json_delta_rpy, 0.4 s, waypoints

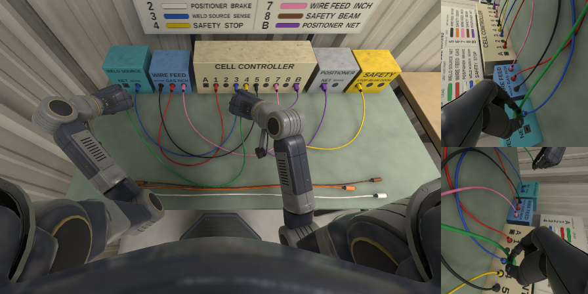R 507 -80 123, 72 -20 -66, 30 95 3, 3, tips 16 34 124, 16 60 126, 7 45 63, -10 43 56, -22 42 51. L 516 336 124, 64 34 -69, -42 90 5, 3, tips 16 -34 124, 15 -60 126, 7 -45 62, -10 -43 56, -22 -42 51. Base. Head 0 63. Camera 96 0 621, 45 0 -89, 0 -100 0

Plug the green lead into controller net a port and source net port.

{"right": {"position": {"x": 39.5, "y": 87.4, "z": -19.9}, "rotation": {"roll": -0.7, "pitch": 2.1, "yaw": 9.8}, "grip": 0.00, "thumb": {"thumb_x": 3.9, "thumb_y": 28.4, "thumb_z": -12.2}, "index": {"index_x": 4.4, "index_y": -28.0, "index_z": -12.8}, "ring": {"ring_x": -0.5, "ring_y": -1.5, "ring_z": 1.5}, "little": {"little_x": 0.4, "little_y": 0.0, "little_z": 0.0}}, "left": {"position": {"x": 33.5, "y": 37.6, "z": -20.1}, "rotation": {"roll": -1.6, "pitch": -0.1, "yaw": -11.9}, "grip": 0.00, "thumb": {"thumb_x": 1.1, "thumb_y": -14.2, "thumb_z": -4.8}, "index": {"index_x": 3.0, "index_y": 14.9, "index_z": -4.9}, "middle": {"middle_x": 0.0, "middle_y": -0.1, "middle_z": 0.0}, "ring": {"ring_x": -0.2, "ring_y": -0.3, "ring_z": -0.3}, "little": {"little_x": 0.6, "little_y": 0.8, "little_z": 0.3}}, "base": {"forward": 0.1, "left": -0.6, "turn_left": 0.0}}
